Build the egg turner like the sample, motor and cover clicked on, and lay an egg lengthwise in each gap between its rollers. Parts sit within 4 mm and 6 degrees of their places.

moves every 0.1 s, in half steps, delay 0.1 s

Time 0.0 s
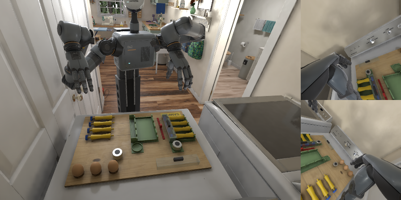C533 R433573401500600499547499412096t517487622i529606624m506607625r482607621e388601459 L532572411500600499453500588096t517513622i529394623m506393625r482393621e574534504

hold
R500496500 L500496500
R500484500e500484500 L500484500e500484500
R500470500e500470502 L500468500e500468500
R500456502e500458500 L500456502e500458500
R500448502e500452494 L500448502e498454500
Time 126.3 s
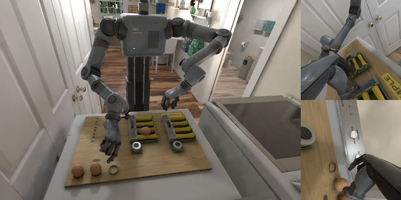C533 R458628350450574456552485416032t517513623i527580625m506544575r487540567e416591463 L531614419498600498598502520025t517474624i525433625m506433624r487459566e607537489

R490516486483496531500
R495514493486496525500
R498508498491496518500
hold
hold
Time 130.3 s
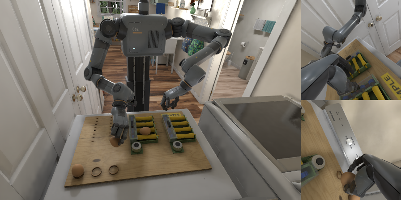C533 R470623369472588462540474412021t516520624i526570625m506545564r487542557e415597476 L531614419498600498598502520025t517474624i525433625m506433624r487459566e607537489

R548484569511504466500e507516543
R548486569511506466500e512516549
R546490567511506466500
R543496566511506466500
R540502560511504466500
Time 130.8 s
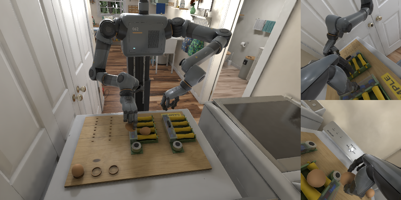C533 R484619389500596471527472408021t516520624i526570625m506545564r487542557e417602489 L531614419498600498598502520025t517474624i525433625m506433624r487459566e607537489

R538508557511504466500t503511498r500501500
R532514549511506466500
R525520542511506466500
R520526533511504466500
R512530526511504466500
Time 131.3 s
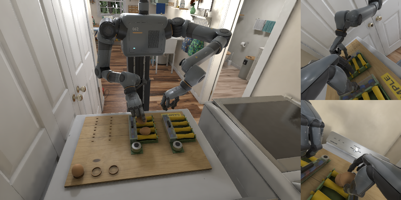C533 R494622403530593479514475404020t517521624i526570625m506545564r486543557e421604505 L531614419498600498598502520025t517474624i525433625m506433624r487459566e607537489

R507532515507504470500
R503528508507504479500
R500516502504502489500
hold
hold
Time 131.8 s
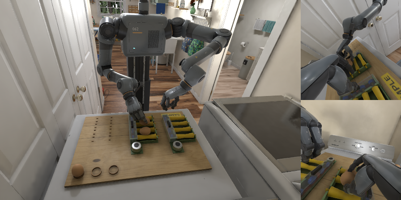C533 R497629407550585484505479402020t517521624i526570625m506545564r486543557e422603513 L531614419498600498598502520025t517474624i525433625m506433624r487459566e607537489

hold
R499514504498500500500
R497526507496500501500
R499528504
R500520500
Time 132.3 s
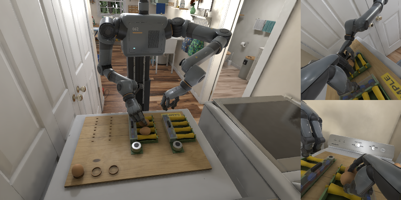C533 R497633408549585483505477403020t517521624i526570625m506545564r486543557e422603515 L531614419498600498598502520025t517474624i525433625m506433624r487459566e607537489

R500510498
hold
R500500500
hold
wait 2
Rt501508499i499492499
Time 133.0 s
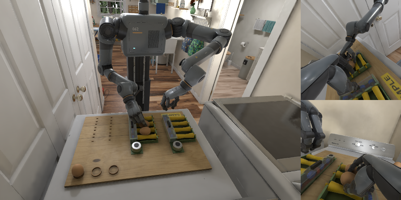C533 R497635408549585483505477403020t517521624i526570625m506545564r486543557e423603515 L531614419498600498598502520025t517474624i525433625m506433624r487459566e607537489

R500500502t500503500i500497500
Rt500499500i500501500
Rt500498500
Rt500498500i500501500
Rt500497500i500502500
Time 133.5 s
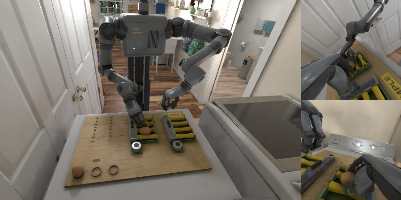C533 R497635408549585483505477403023t516519624i526573625m506545564r486543557e423603516 L531614419498600498598502520025t517474624i525433625m506433624r487459566e607537489

R498496500500500502500i500503500
R492480499497500507500
R487462494494498513500m500499502r500499502e481500483
R479460483494496523500t500495500i500505500m500500506r500499505e476500465
R471464472493496532500m500499507r500499505
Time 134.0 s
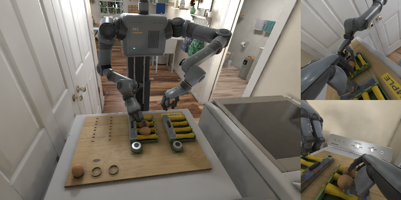C533 R495630407543588481508475403027t516517624i526576625m506544565r487542558e421603514 L531614420498600498598502520025t517474624i525433625m506433624r487459566e607537489

R463472461491496534500m500499507r500499505
R458478452489496534500m500500505r500499505
R452484445490496536500m500500504r500499504
R445488438492496536500r500499503
R440494433491496534500t501500500
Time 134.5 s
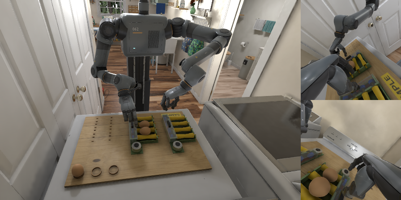C533 R482623395514596474520472406033t516512624i527580625m506544574r487541565e416603501 L531614419498600498598502520025t517474624i525433625m506433624r487459566e607537489

R440498429489496534500
R437500427489496534500
R435502426490494536500
R435506426490494536500e477474445
R437510425491496534500e481474448
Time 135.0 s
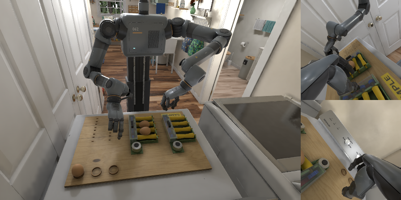C533 R464623375484593466533473410033t517512624i527580625m506543575r487540566e409598485 L531614419498600498598502520025t517474624i525433625m506433624r487459566e607537489

R439512427491496534500e488478453
R442512431489496534500e495480458
R447514436489496534500e498482462
R452516441489496534500
R455518447489496534500
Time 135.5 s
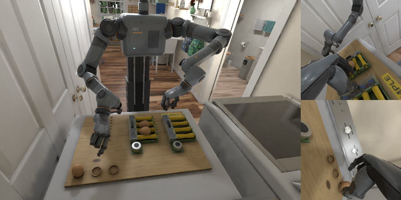C533 R447626355457580458544478413033t517512624i527580625m506543575r487540566e407592472 L531614419498600498598502520025t517474624i525433625m506433624r487459566e607537489

R462520454489494534500 L500498500
R472520464489494534500
R480518475491494532500
R488514486492496528500
R495512495493498521500
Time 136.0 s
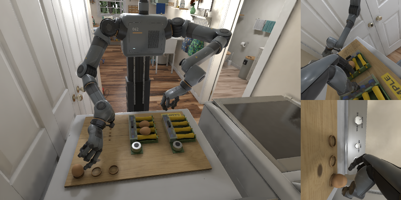C533 R439630345438561450553485417033t517512624i527580625m506543575r487540566e410590465 L531614419498600498598502520025t517474624i525433625m506433624r487459566e607537489

R500506498496498511500
hold
R498500500
R498500500500500500500
R498502500
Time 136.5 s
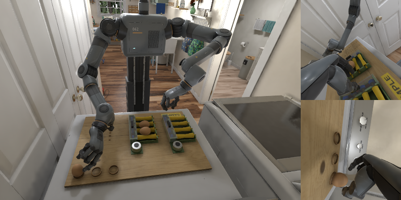C533 R438631344434553447556488418033t517512624i527580625m506543575r487540566e411590464 L531614419498600498598502520025t517474624i525433625m506433624r487459566e607537489

R493516495
R487532492500502500500
R487538492
R491534493
R495520495
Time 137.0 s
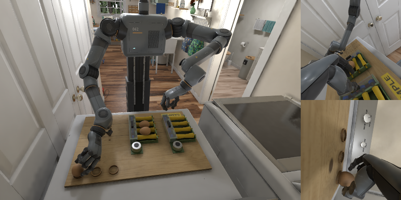C533 R435638343433553448555488417033t517512624i527580625m506543575r487540566e413590463 L531614419498600498598502520025t517474624i525433625m506433624r487459566e607537489

R498506498
hold
Rt500502500i500497500
Rt500505500i500495500
Ri500495500
Rt500504500i500494500
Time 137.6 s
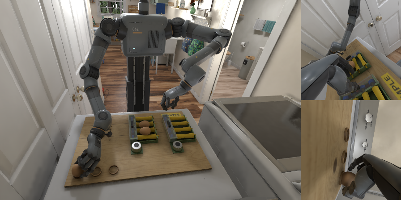C533 R435639342433553448555488417030t517514624i526578625m506543575r487540566e414590463 L531614419498600498598502520025t517474624i525433625m506433624r487459566e607537489

Rt500504500i500494500
Rt500504500i500494500
Rt500504500i500494500
Rt500502499i500497499
Rt500506499i499494498m500500499r500500499
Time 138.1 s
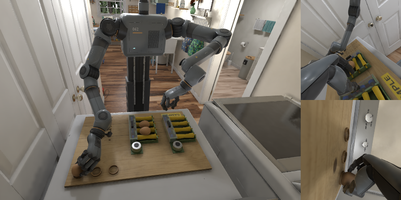C533 R435639342433553448555488417023t517518624i526571625m506543575r487540566e414590463 L531614419498600498598502520025t517474624i525433625m506433624r487459566e607537489

Rt500510498i499490497m500500497r500500497
Rt501511498
Rt501512498i499490498m500500497r500500497
Rm500500497r500500497
Rt502511499i499489498m500500497
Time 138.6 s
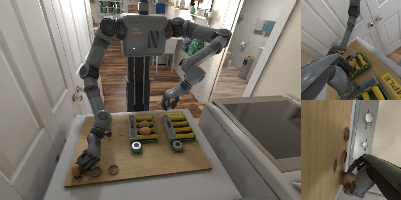C533 R435639342433553448555488417021t516519623i526569625m506544572r487540563e414590463 L531614419498600498598502520025t517474624i525433625m506433624r487459566e607537489

Rm500500497r500500497
R500496502
R508482511501500494500m500500497r500500497
R515466520504502485500
R523458531506504475500
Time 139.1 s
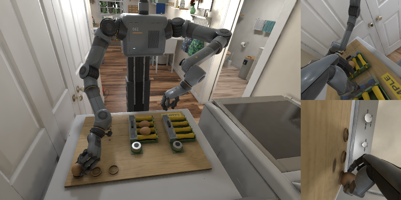C533 R436638343434554448555488417021t516519624i526569625m506544568r487540559e413590464 L531614419498600498598502520025t517474624i525433625m506433624r487459566e607537489

R531460541509504468500m500500497r500501499e474502527
R539462554511506466500
R547462563511506466500
R554466570511506466500t503511498m500501499r500501499
R557468574511506466500
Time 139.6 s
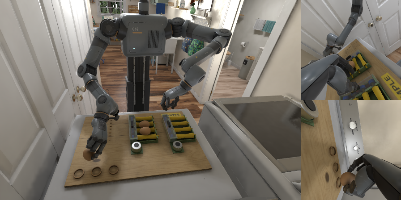C533 R445628356451575455547480414021t516519624i526569625m506544564r487541558e407592472 L531614419498600498598502520025t517474624i525433625m506433624r487459566e607537489

R560470579509504466500
R560474581509504466500
R560478581509506468500e507518545
R562482583511506468500
R562484583511504468500
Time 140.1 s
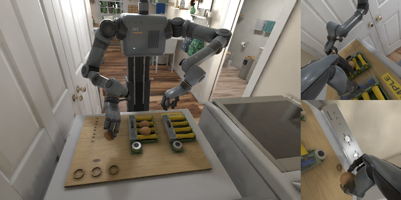C533 R462622377476590464536474411021t517519624i526569625m506545563r487542557e408597485 L531614419498600498598502520025t517474624i525433625m506433624r487459566e607537489

R562488583509504468500
R562492583509504466500
R560496581511504466500
R555500576511504466500
R552506572510504464500e517504564
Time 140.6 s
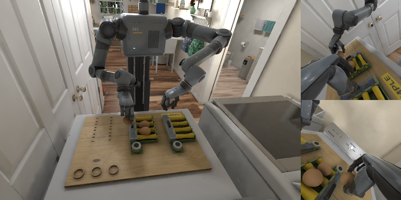C533 R480619400504596472524472407021t517519624i526569625m506545563r487542557e413602501 L531614419498600498598502520025t517474624i525433625m506433624r487459566e607537489

R545514564510506464500e513500565
R539520554510506464500
R531526543510504464500
R522532533511504466500
R511532520510504472500
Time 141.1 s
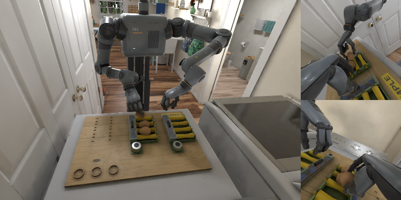C533 R492623415532593479512474404021t517519624i526569625m506545563r487542557e417602518 L531614419498600498598502520025t517474624i525433625m506433624r487459566e607537489

R504528512507502479500
R501516504504500487500
R498506500
hold
hold
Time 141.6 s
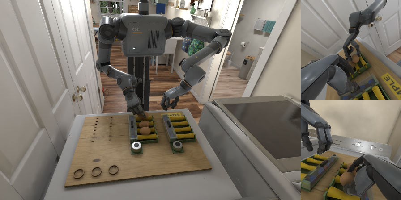C533 R495629419549585484505479402021t517519624i526569625m506545563r487542557e417600524 L531614419498600498598502520025t517474624i525433625m506433624r487459566e607537489

R502514502498502500500
R502528502496502501500
R502528502
R500520498
R500510498
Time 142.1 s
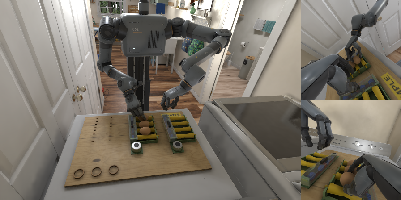C533 R495634419549585482505477403021t517519624i526569625m506545563r487542557e419600526 L531614419498600498598502520025t517474624i525433625m506433624r487459566e607537489

hold
R500500500
hold
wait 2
Rt500508499i499492498r500501500
R500500502t500503500i500497500
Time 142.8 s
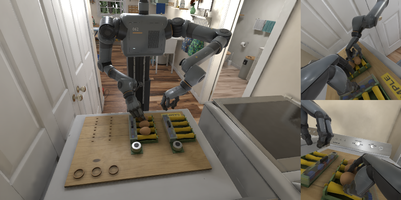C533 R495635419549585482505477403021t517519624i526569625m506545563r487542557e420600526 L531614419498600498598502520025t517474624i525433625m506433624r487459566e607537489

Rt500499500i500501500r500499500
Rt500499500i500501500r500499500
Rt500498500i500502500
Rt500497500i500502500
R498496502t500496500i500504500
